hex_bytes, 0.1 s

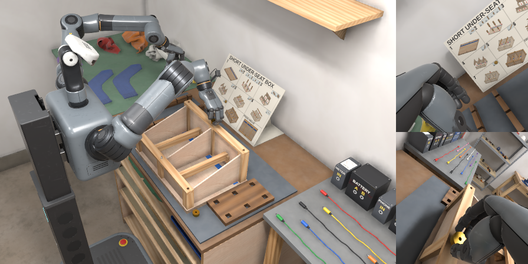R 77 981 1314, 0 100 0, 49 0 -87, 19, tips 17 27 124, 25 63 124, 6 62 124, -14 43 56. L -95 921 1648, 1 100 0, -83 0 -55, 54, tips 17 13 122, 24 -58 126, 6 -57 124, -12 -33 68. Base. Camera 1196, 0 62 78, 100 -1 0

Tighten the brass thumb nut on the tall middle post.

7FD7FE7FC8038029A6F3B8008008008008008008008008008008008008008008008008008006FC800800800800800800800800800800800800800800800
